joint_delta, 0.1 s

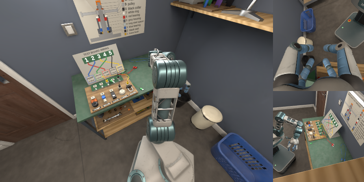R joints -50 29 17 102 74 58 -130, 482 32 201, -7 -57 -82, 6 82 -57, 50, tips 0 -35 157, 35 0 157, 0 34 157, -34 0 157. Torso joints 561. Base. Head 20 52. Camera 10 188 706, 58 21 -79, 33 -94 0

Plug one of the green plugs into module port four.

R499501498501499500501501i500500500m500501500r500500500 B501500569
